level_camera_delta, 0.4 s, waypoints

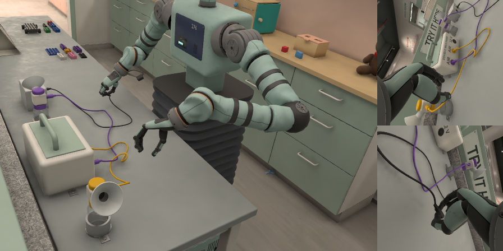R -279 663 1321, -25 94 23, -68 0 -73, 2, tips 15 28 90, 16 49 91, 6 38 54. L -54 556 791, -22 94 -25, 96 17 -21, 26, tips 12 -20 105, 18 -59 105, 4 -59 105. Base. Camera 708, 6 51 86, 99 -11 0

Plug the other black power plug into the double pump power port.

R518447397499444499498t501504498i500495498m500500500 L500500499500500500501t500500500i500500500m500500500
